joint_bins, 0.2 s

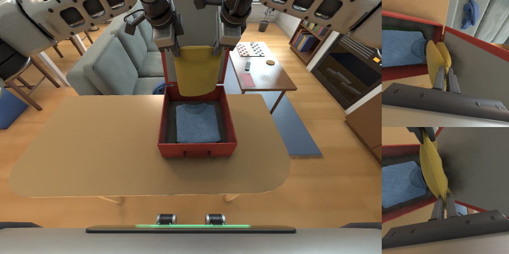R joints 95 28 -85 84 -104 75 -34, 589 -82 287, 46 16 -88, 89 1 46, 7. L joints 91 24 -79 84 72 -77 -32, 582 46 287, 46 -20 -87, 88 0 47, 7. Torso joints 429. Base. Head 0 54. Camera 113 0 512, 58 0 -81, 0 -100 0

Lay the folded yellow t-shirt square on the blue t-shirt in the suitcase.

124 128 126 129 122 122 130 12 124 128 126 128 123 133 128 11 128 128 128 128 128 128
